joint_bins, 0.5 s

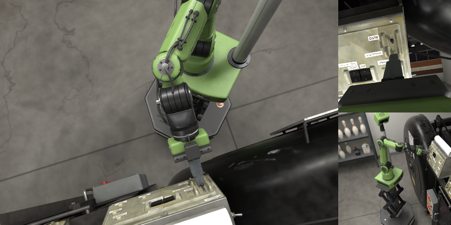R joints -17 0 -14 108 -38 14 -13, 435 197 1380, 62 63 -47, -71 70 -1, 0. Torso joints 330. Camera 458 136 2196, -17 -10 -98, -46 89 -1

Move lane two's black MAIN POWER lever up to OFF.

127 128 129 113 127 139 138 0 128
